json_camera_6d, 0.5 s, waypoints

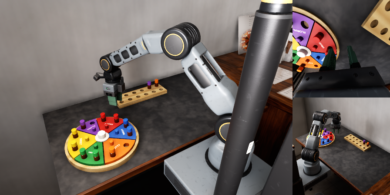R -142 12 960, 2 85 52, 37 -49 79, 34. Base. Camera 621, -3 -85 -53
{"arm": {"position": [-0.142, 0.012, 0.960], "rotation": [-0.930, -0.172, 0.325, 0.367, -0.494, 0.788], "gripper": 0.034}, "base": [0.000, 0.000, 0.000]}

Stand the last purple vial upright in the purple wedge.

{"arm": {"position": [-0.040, -0.079, 1.101], "rotation": [-0.919, -0.184, 0.350, 0.394, -0.490, 0.777], "gripper": 0.034}, "base": [0.000, 0.000, 0.000]}
